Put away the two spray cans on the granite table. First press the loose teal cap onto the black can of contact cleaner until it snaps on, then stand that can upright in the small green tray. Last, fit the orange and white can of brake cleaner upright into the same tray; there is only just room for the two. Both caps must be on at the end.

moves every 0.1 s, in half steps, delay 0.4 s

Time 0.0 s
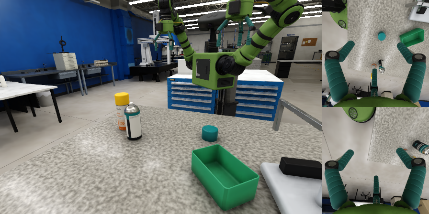C520 R508497483500600500535500406102e531459546 L569496405500600500535500407102e629465431

hold
L500506500499502504500
L499516499496506510500
L499532499492512520500
L497548497485516530500
L494560497484520537500
L489566497480524541500
L483578498479528533500e569592475
L477598498478532520500e546580475
L470618496475534503500
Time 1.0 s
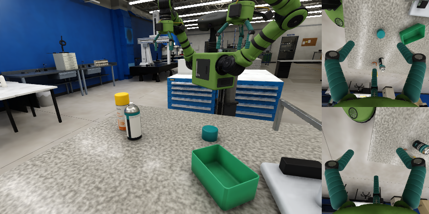C520 R508497483500600500535500406102e531459546 L569500405492600496531499405102e634469430

L463634492473536491500
L459644491470536482500
L457648490471536478500
L457650490470536477500
L457648490470536477500
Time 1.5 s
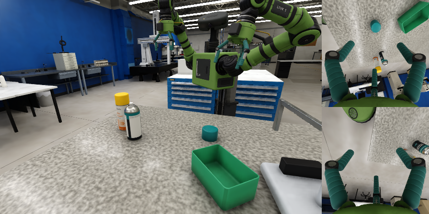C520 R508497483500600500535500406102e531459546 L566516404472595486515490402102e647485425

L457644490470536477500
L459636491473534479500
L466614492477528483500
L474586495481520488500
L486554495489512492500
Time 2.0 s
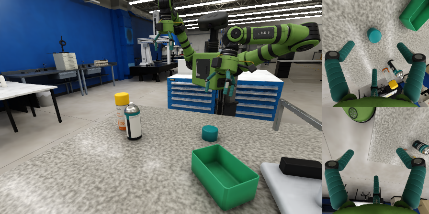C520 R508497483500600500535500406102e531459546 L557547402481594472486469406102e636492413

L491528497
hold
hold
hold
hold
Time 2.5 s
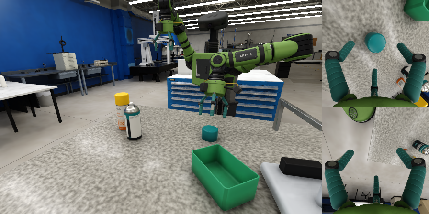C520 R508497483500600500535500406102e531459546 L551565400485592463467460414102e627501406

L497518492
L494538483
L490564473
L487576468
L488572469
L491556478
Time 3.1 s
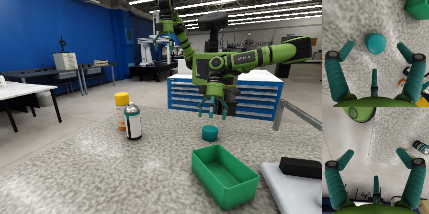C520 R508497483500600500535500406102e531459546 L551566400485591462467460415102e626502405

L496534487
hold
hold
L499502499499500501460
L499500499499500501460
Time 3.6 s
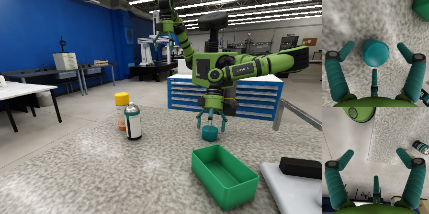C520 R508497483500600500535500406102e531459546 L549579395486592463466460415102e624510403

L499500499500500500460
L500500500500500500471
hold
hold
hold
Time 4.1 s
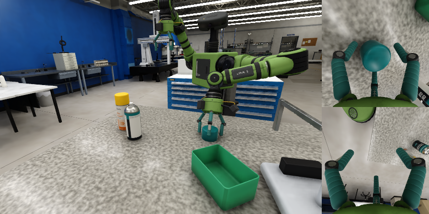C520 R508497483500600500535500406102e531459546 L549581394485591462467459415080e624512403

hold
L497480500500502500500
L494460500500504500500
L480442500500506500500
L468438502500506500500
L459438502500506500500
L452440501
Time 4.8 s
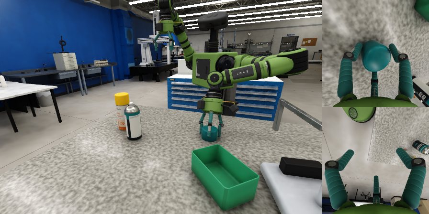C520 R508497483500600500535500406102e531459546 L549581394485591462466460415070e624512403

L439440503500506500500
L425438506500506500500
L407434510500510500500
L394428512499510499500e357516501
L386422512499512499500e363470501
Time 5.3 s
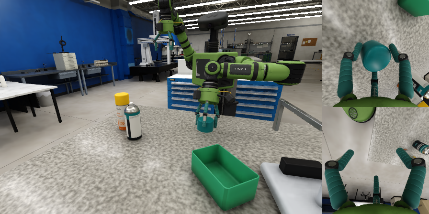C520 R508497483500600500535500406102e531459546 L543569394483591463463459416070e620525401

L381416511499512499500e376440502
L380412509499512501500e380426509
L376412511500512503500e386424518
L372418512500512503500e392420526
L364430511500512503500e396414533
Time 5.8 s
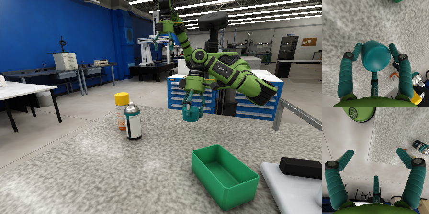C520 R508497483500600500535500406102e531459546 L526557395482592464459460418070e595539402

L360442510497512503500e398414546
L356458508497512503500e394428559
L357474510497512503500e394444570
L363492510499510504500
L380502509500510503500
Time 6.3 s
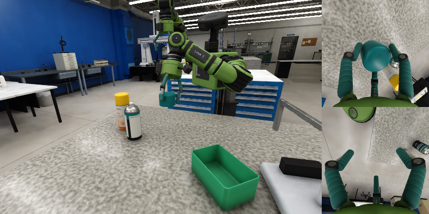C520 R508497483500600500535500406102e531458546 L500541397480592467452461422070e569521407

L408508506
L441508504
L468508502
hold
hold
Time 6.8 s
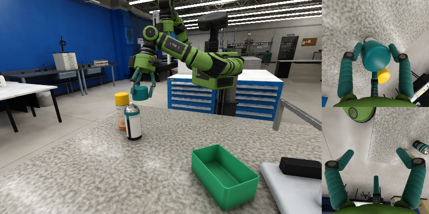C520 R508497483500600500535500406102e531459546 L474537399478592468446461425070e549512421

hold
hold
hold
L500518500500500503500
L500536500
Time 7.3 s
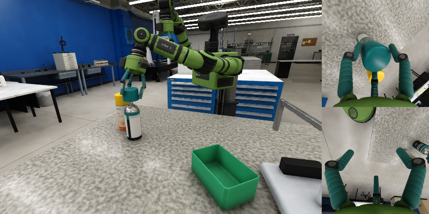C520 R508497483500600500535500406102e531459546 L469538399476592468446460426070e546511424

L499552499
L499558499
L499554499
L500548500
L501538501
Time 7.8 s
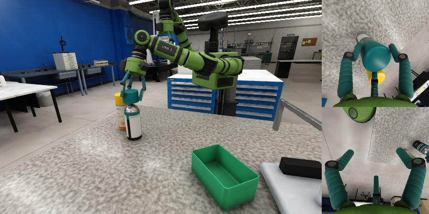C520 R508497483500600500535500406102e531459546 L468542399475591468446460426070e547514423

L501532501
L500532500
L499528499
L499518499
L497506497
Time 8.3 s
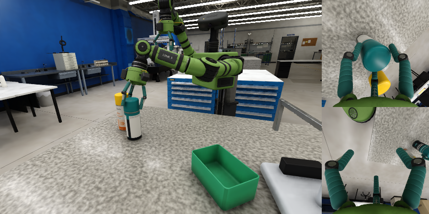C520 R508497483500600500535500406102e531459546 L468548399474591467447459426070e549518421

L499488499
L499474499
L499464499
L500460500
L503470503
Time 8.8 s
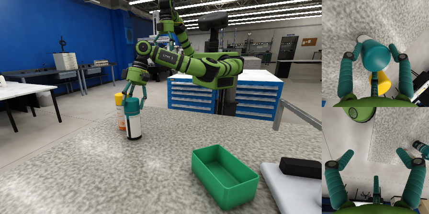C520 R508497483500600500535500406102e531459546 L469548399475591468446459426070e549519421

hold
L500490500
hold
L500496500
hold
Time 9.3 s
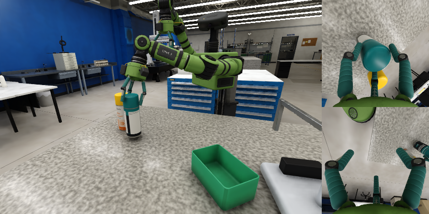C520 R508497483500600500535500406102e531459546 L468544399475592468446460426070e548516422

L504496501
L518492487
L536486471
L565476446
L589468428
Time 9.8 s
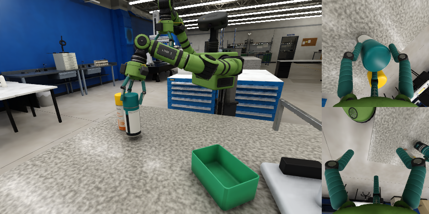C520 R508497483500600500535500406102e531459546 L468543399475591468446460426070e548515422

L609460413e586494433
L616458409e595488436
L618456406e596486443
L618458406
L618460406
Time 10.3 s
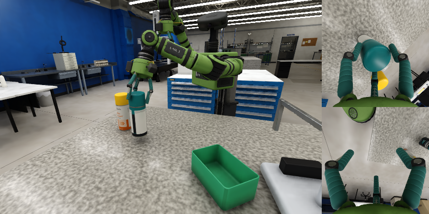C520 R508497483500600500535500406102e531459546 L478540391475591468446459426070e554516416

L618460406
L618462406
L621466406500500497500
L623474404
L620480404
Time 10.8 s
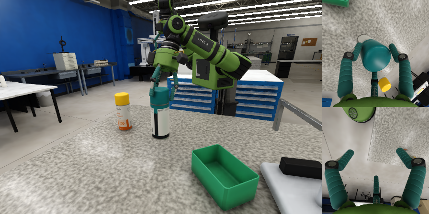C520 R508497483500600500535500406102e531459546 L500532373475592468446460426070e572514405

L614490407
L604498415
L584502433
L560502452
L535500472
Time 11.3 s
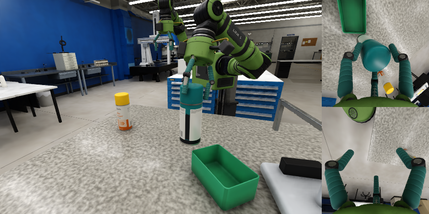C520 R508497483500600500535500406102e531459546 L523527355476592469446461426070e587513401

hold
hold
hold
hold
L503516500
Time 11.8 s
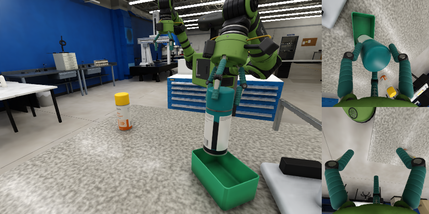C520 R508497483500600500535500406102e531459546 L537527343476592469446461426070e595513400

L504538499
L504568499
L503586500
L503586500
L501574501
L500556503
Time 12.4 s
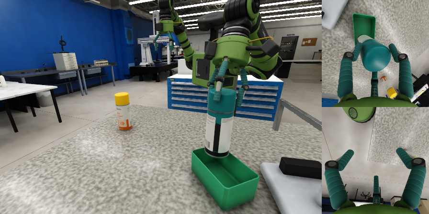C520 R508497483500600500535500406102e531459546 L537529343476592468446460426070e596514399

L500540503
hold
L501510501
hold
hold
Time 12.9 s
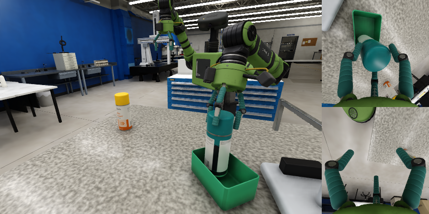C520 R508497483500600500535500406102e531459546 L537545343476592468446460426070e603520399

hold
hold
L500502500500500500532
hold
hold
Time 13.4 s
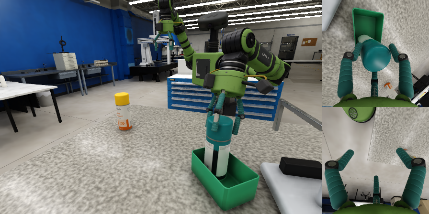C520 R508497483500600500535500406102e531459546 L538547343476592468446460426070e604520399

hold
hold
hold
L504488504
L509468511
L509442525
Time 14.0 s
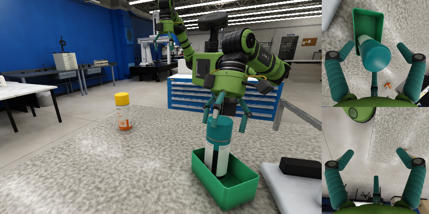C520 R508497483500600500535500406102e531459546 L538548343476592468446460426102e604520399

L504416545499502501500
L482418568496506504500e497480500
L447440587493510507500e492486500
L416470599492512509500
L396490605492514509500
L388498608490514510500
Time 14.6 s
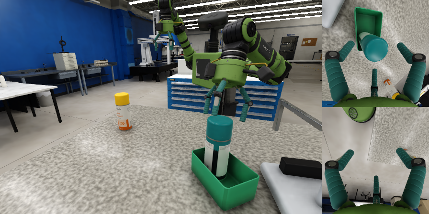C520 R508497483500600500535500406102e531459546 L538539347475591468446460426102e605519399

L386502610490514510500
L388500611492514511500
L388500611492516511500
L386500610492516511500
L386502610490516510500e421502516
